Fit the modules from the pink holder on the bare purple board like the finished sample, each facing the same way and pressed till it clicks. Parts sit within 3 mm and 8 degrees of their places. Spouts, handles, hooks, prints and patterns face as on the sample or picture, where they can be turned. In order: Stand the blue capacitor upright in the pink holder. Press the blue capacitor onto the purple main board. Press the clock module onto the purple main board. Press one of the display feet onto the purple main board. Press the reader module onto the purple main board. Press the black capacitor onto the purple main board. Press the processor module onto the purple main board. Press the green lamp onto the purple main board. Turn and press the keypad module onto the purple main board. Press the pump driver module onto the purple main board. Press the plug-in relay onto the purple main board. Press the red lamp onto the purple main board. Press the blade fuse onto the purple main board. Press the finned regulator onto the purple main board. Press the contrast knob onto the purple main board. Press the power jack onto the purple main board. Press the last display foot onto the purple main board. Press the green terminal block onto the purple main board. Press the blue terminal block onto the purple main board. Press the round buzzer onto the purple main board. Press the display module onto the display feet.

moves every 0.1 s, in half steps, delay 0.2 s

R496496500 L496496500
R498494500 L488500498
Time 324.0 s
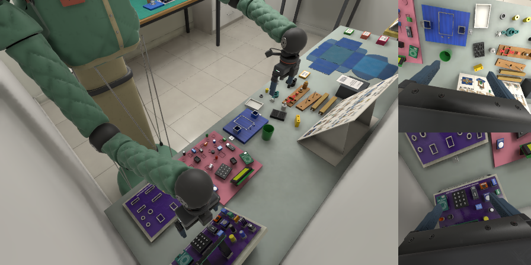C550 R493666305500600500578500562110e402655383 L583655442500600500578500562110e544598562

R502490502498498498500 L474508493500500500460
R508482504496496498500 L450518483500500500460
R512474506494494496500 L427528472500500500460
R518462506492492494500 L405536464500498500460
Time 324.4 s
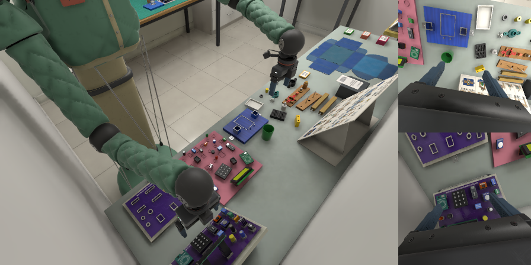C550 R494665306500600499577501563110e402654382 L578658440500600500578500562070e543601561

R524454507490490494500 L389544459500498498476
R532442509488488494500 L381548455500496498500
R536434509486484492500 L381550455500496500500
R542422509484482492500 L383548455500496500500
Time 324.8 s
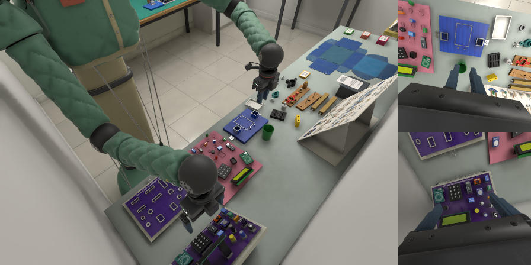C550 R499656307504600492573503569110e404653381 L557667431500600500577499564025e537613556

R546412511482480492500 L381550455500494500500
R550404513480476495500 L383548457
R554398513478472495500 L381550457498496500500
R558386513476470495500 L385554457498494500500
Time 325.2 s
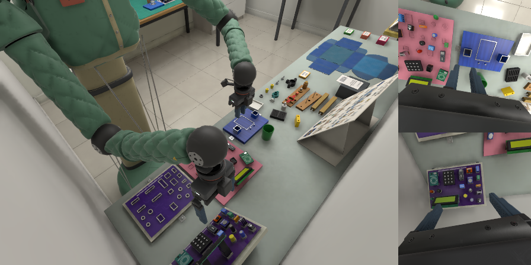C550 R509639309511597480562509578110e409649376 L533678422500600500575499566025e528628548

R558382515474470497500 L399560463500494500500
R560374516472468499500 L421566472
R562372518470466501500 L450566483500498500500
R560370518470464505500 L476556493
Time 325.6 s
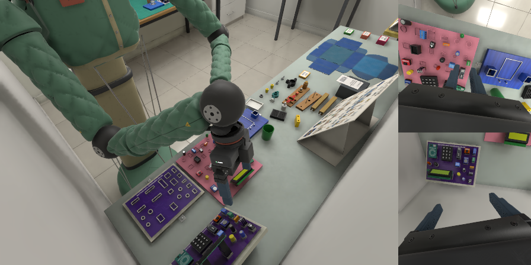C550 R523614312519592465543524587110e417640365 L512691414500600500573500569025e516641540

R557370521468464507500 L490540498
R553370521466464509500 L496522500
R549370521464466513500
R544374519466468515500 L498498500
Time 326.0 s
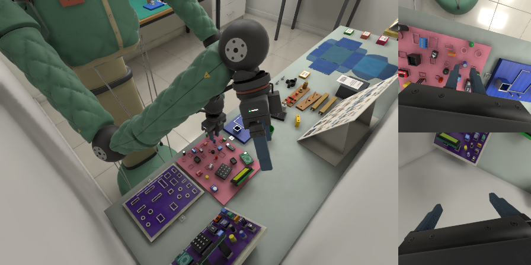C550 R536587316526583450518546587110e427625352 L509701413500600500572500569025e512644539

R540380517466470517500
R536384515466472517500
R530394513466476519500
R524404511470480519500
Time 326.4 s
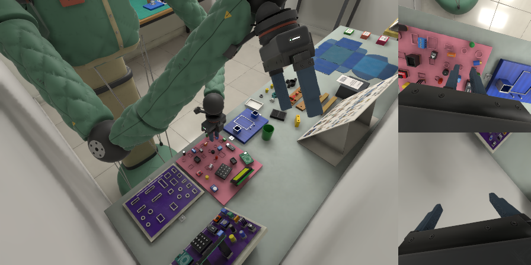C550 R545562320529572437493568573110e436606341 L509701413500600500572500569025e512644539

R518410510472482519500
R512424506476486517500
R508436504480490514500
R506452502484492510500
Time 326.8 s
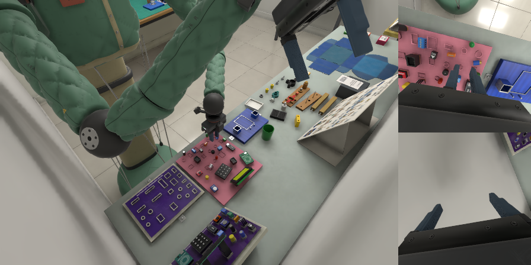C550 R550545322528562427474579556110e441589333 L509701413500600500572500569025e512644539

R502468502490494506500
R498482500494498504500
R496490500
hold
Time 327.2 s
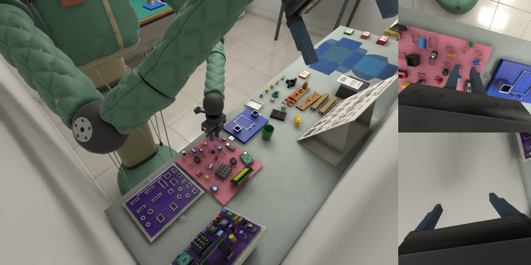C550 R552538322527557423467581548110e442582331 L509701413500600500572500569025e512644539

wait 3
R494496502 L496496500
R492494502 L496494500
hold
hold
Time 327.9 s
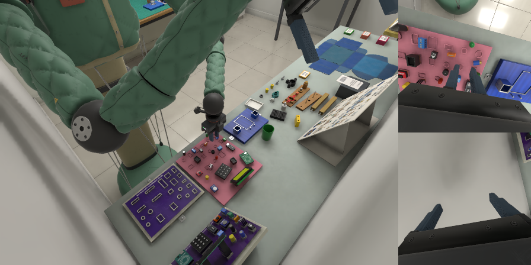C550 R551537322527557423467581548110e442582331 L508701413500600500572500569025e512644539

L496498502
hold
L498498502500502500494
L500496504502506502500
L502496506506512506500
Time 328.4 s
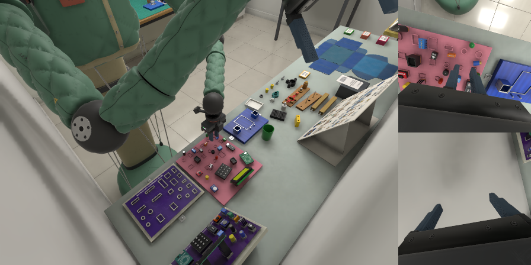C550 R551537322527557423467581548110e442582331 L508701413500600500572500569025e513643539

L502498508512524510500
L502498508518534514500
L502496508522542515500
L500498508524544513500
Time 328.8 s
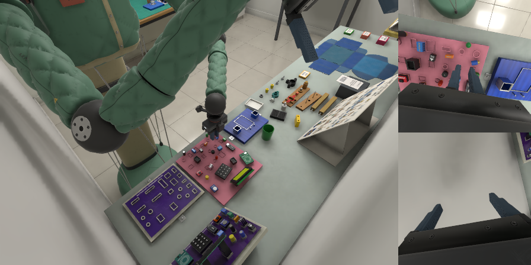C550 R551537322527557422467581548110e442582331 L509701414496600507581500559019e518641536

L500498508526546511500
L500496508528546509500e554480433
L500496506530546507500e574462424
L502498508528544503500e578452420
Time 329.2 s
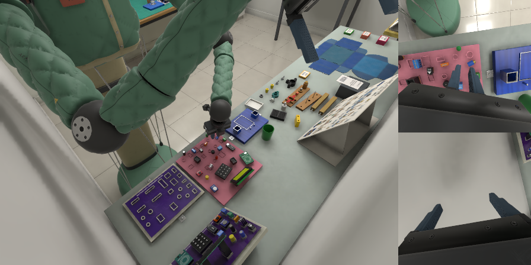C550 R551537322527557423467581548110e442582330 L510701416492596527596500529019e527638525

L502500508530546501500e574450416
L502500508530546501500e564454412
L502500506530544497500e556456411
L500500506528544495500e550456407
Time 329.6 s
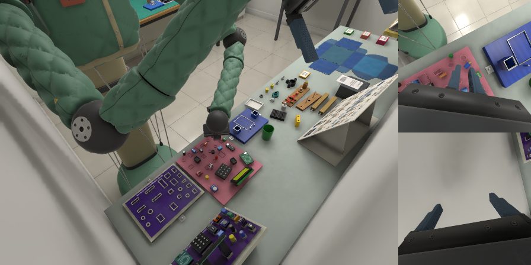C550 R551537322527557423467581548110e442582330 L511701417502588548600500496019e542628508

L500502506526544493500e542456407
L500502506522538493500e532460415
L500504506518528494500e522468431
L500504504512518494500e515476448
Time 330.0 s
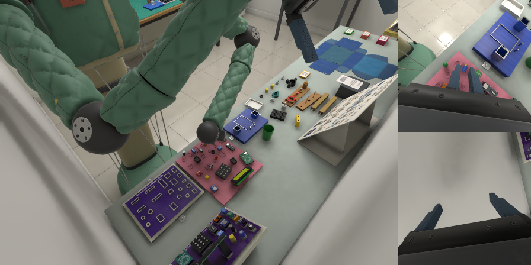C550 R551537322527557423467581548110e442582331 L511702419523576560593500464019e551619491

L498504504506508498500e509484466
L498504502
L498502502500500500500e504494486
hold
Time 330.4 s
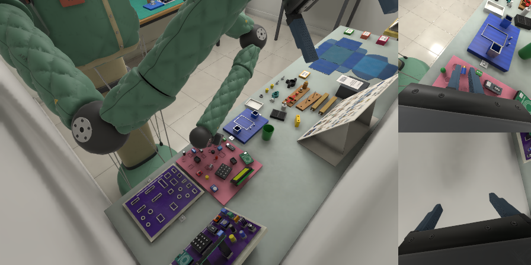C550 R551537322527557423467581548110e442582331 L512704420533571563589500454019e554615484

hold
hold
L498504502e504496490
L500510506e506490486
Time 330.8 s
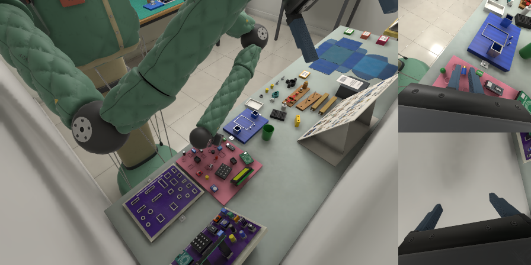C550 R551537322527557423467581548110e442582331 L512704420533571563589500454019e554615483

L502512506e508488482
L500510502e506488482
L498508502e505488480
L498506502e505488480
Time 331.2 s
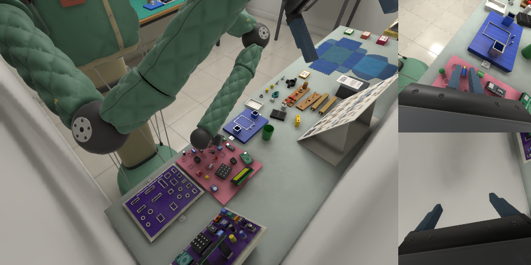C550 R551537322527557423467581548110e442582331 L513707420533571563589500454019e555613481

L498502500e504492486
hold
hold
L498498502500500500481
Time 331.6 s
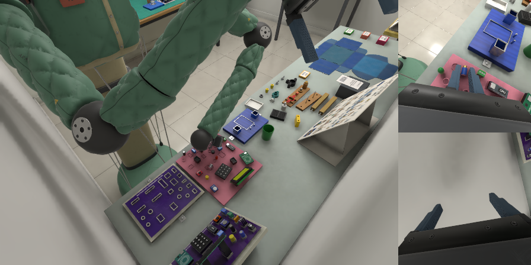C550 R551537322527557423467581548110e442581331 L513708420533571563589500454019e556611479

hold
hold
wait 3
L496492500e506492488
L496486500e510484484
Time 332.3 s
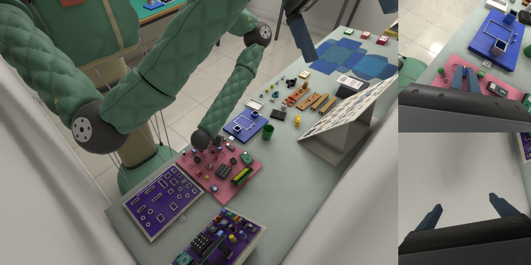C550 R551537322527557423467581548110e442581331 L513708421532571563589500454011e556611479

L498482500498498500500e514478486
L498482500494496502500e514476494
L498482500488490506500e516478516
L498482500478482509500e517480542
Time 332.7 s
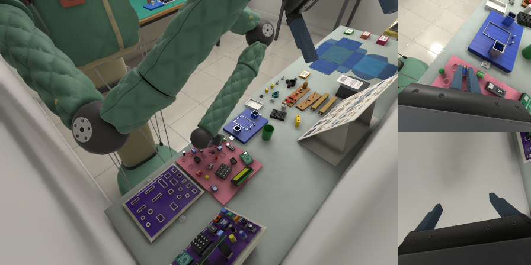C550 R551537322527557423467581548110e442582331 L513706421531572562589500455011e559607478

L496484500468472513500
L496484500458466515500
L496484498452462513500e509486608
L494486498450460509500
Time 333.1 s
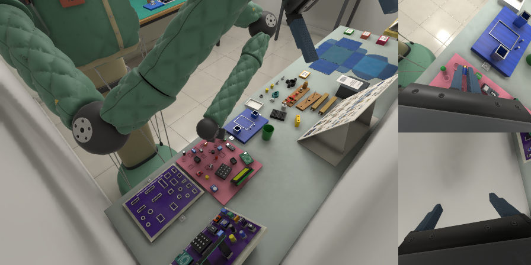C550 R551537322527557423467581548110e442582331 L512703420514586549596500472011e563602492

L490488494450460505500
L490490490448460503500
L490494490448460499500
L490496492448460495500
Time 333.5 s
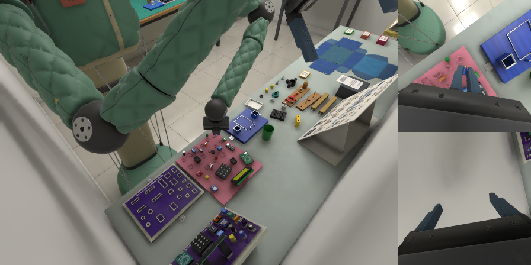C550 R551537322527557422467581548110e442582330 L511700419500599517600500501011e563599514

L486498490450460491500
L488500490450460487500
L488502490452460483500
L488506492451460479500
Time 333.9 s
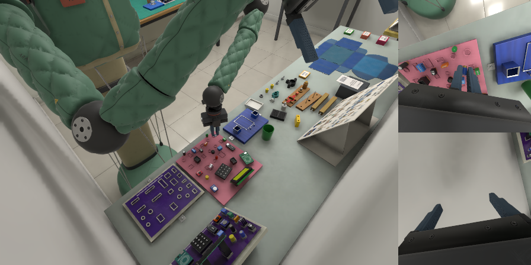C550 R551537322527557423467581548110e442582330 L510700417506598482596500530011e559599531

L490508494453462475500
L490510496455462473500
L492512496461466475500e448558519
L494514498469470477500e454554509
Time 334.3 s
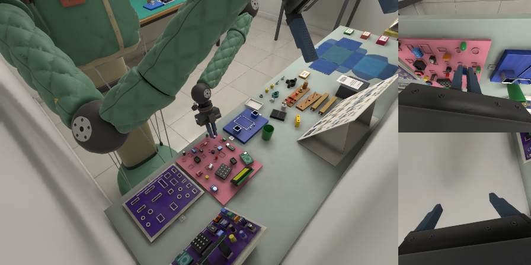C550 R551537322527557423467581548110e442582330 L508702416529585456583500555011e549608541

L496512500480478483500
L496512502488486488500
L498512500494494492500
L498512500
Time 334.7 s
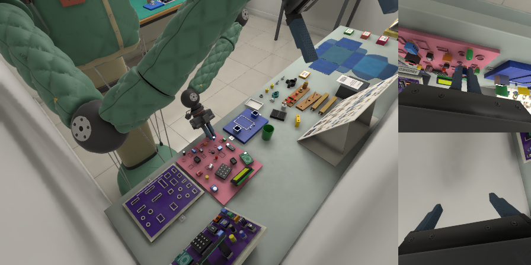C550 R551537322527557423467581548110e442582330 L508705415547572449573501568011e541617543

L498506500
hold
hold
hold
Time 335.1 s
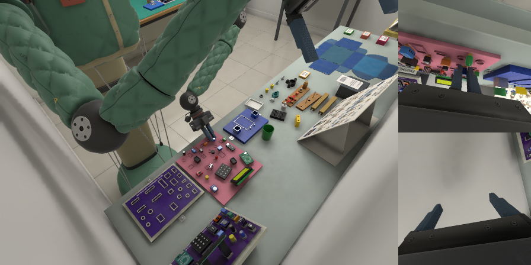C550 R551537322527557423467581548110e442582330 L508707415549571449573500569011e540619543

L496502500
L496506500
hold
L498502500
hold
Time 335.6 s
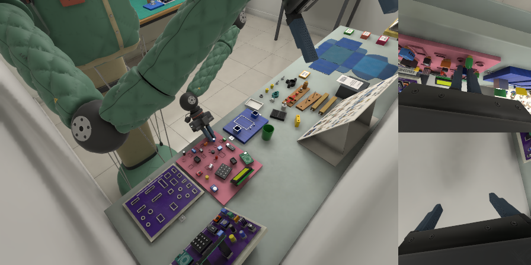C550 R551537322527557423467581548110e442582330 L508708415549571449573500569011e539619543

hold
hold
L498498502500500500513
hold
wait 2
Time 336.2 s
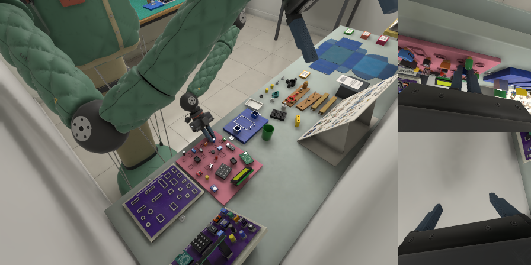C550 R551537322527557423467581548110e442582330 L508708415549571449573500569015e539619543

hold
hold
L498496500506500506500
L498494498518500516500
L500494498531500527500e537474467
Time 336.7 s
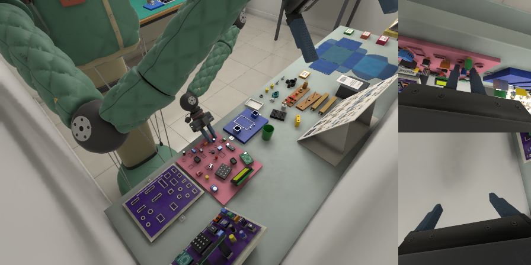C550 R551537322527557423467581548110e442582330 L508708415547572450573500569024e540619542

L500496498539500539500
L500496498545500543500
L498494498549500547500
L498492498545500543500
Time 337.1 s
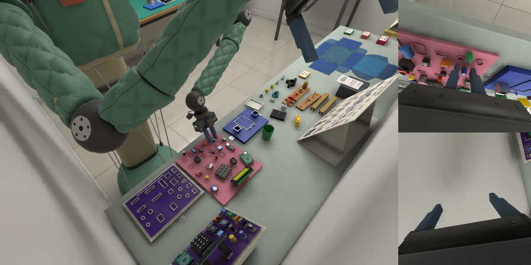C550 R551537322527557423467581548110e442582330 L508708415527592472573500569024e547614535

L498492498539500537500e529486445
L496492500529500527500e521492455
L496494500514500514500
hold
